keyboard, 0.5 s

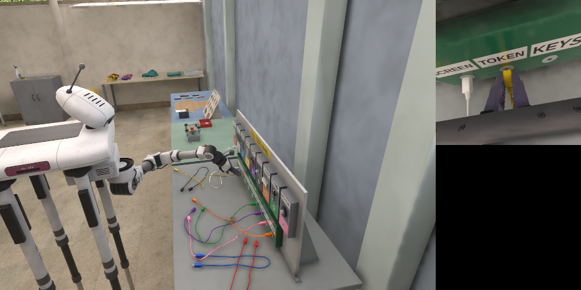R 82 809 1344, 69 71 11, 16 0 -99, 13. Base. Camera 879, -2 42 91, 100 4 0

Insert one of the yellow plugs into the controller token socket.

> d3 r1 x13
